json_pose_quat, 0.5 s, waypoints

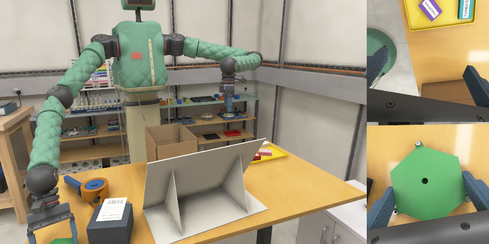R 1094 -441 20, 48 12 -87, 24 -97 0, 92. L 665 342 272, 0 0 -100, 94 -34 0, 109. Base. Camera 1733 -239 570, -91 29 -30, 31 95 -3
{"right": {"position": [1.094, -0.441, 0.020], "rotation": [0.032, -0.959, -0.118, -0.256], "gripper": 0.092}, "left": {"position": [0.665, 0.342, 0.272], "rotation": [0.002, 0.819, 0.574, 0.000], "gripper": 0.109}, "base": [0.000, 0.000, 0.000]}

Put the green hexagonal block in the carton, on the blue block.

{"right": {"position": [1.080, -0.421, 0.115], "rotation": [0.026, -0.960, -0.106, -0.257], "gripper": 0.082}, "left": {"position": [0.665, 0.341, 0.273], "rotation": [0.003, 0.819, 0.574, 0.000]}}
